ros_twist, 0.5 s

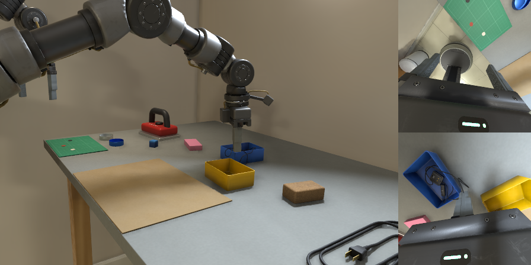R 592 -625 909, 6 -4 -100, -86 -51 -3, 0. L 455 -41 1033, 0 0 -100, 0 -100 0, 110. Camera -254 -838 1153, 91 35 -23, 37 -93 3

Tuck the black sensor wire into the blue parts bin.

right_twist: {linear: {x: 0.026, y: 0.005, z: 0.044}, angular: {x: -0.05, y: -0.18, z: -0.27}}
right_gripper: {position: 0.000}
left_twist: {linear: {x: 0.000, y: 0.000, z: 0.000}, angular: {x: 0.00, y: 0.00, z: 0.00}}
left_gripper: {position: 0.110}
